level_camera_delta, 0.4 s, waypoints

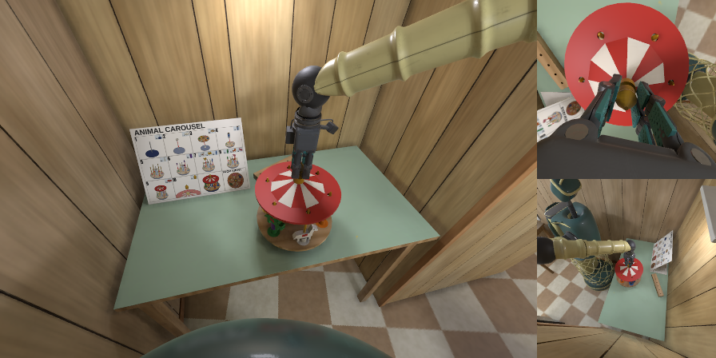R 93 403 478, -1 100 1, -5 0 -100, 28. Base. Head 3 43. Camera 675, 0 68 73, 100 0 0

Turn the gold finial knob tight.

R498500503500578501494 B500500500 E500500
